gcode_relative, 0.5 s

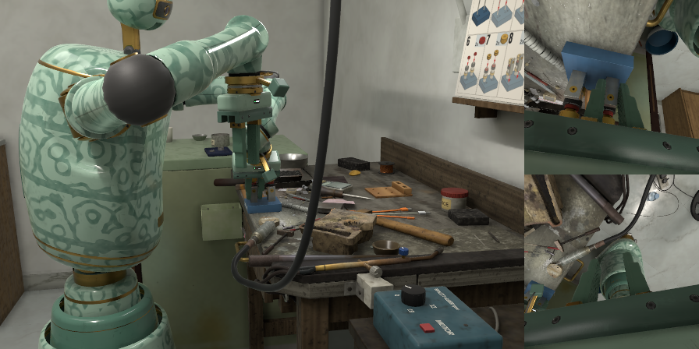R 386 -260 197, 1 -1 -100, -51 -86 0, 32. L 384 68 47, -8 49 -87, -99 -16 1, 17. Base. Camera 431 -1193 376, -2 98 -22, 100 1 -2

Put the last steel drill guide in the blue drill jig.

T1 G91 G1 X6.9 Y-7.3 Z-1.8 A0.3 B0.7 C4.0 S0.0
T2 G91 G1 X-0.3 Y0.4 Z-2.3 A0.0 B0.0 C0.0 S27.4
